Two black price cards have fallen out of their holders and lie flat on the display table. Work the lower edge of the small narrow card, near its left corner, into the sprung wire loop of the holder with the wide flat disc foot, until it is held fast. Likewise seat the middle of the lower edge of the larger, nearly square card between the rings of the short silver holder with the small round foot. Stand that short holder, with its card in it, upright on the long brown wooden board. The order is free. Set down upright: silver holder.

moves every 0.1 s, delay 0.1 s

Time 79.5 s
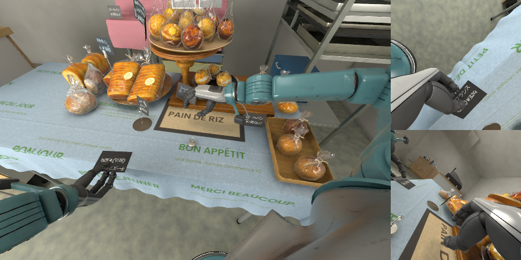C549 R498587348454587519420450533039t515520624i521574625m504574625e607541312 L434603299517526595505403525009t515465625i522441626m504441626e383546210

Lt500495500i500507500m500505500
Lt500495500m500506500
Lt500495498i499505498m500502499
Lt501491496i499507497m500502498
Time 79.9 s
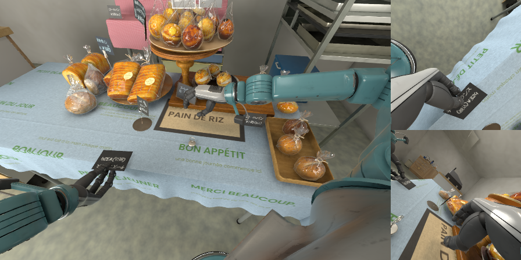C549 R498587348454587519420450533039t515520624i521574625m504574625e607541312 L434603299517526595505403525000t515461625i522447626m504447626e383546210

Lt501489496i499507497
hold
Lm501503499
L500498500t501491497
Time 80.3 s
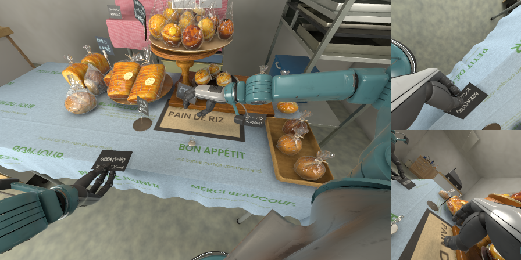C549 R498587348454587519420450533039t515520624i521574625m504574625e607541312 L434603299517526595505403525000t515459624i521448626m504447625e383546210

L500485498500499499500
L501473497500497497500
L505471499499493492500
L508477502498489488500
